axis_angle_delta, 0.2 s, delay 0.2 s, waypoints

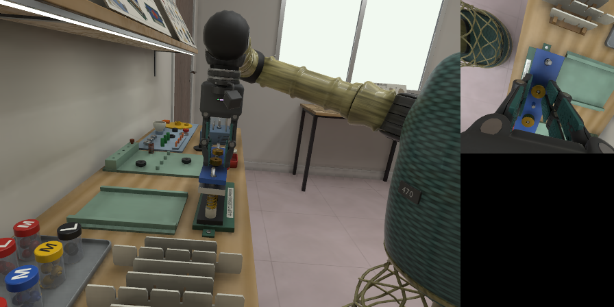R 596 -60 136, 1 0 -100, 100 -7 1, 29. Base. Camera 616 493 315, -8 -95 -30, -100 6 7

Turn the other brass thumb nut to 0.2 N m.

position: 0.0 -2.1 0.0; rotation: -0.43 0.78 -0.45 0.6; gripper: 2.8
base: 0.0 0.0 0.0
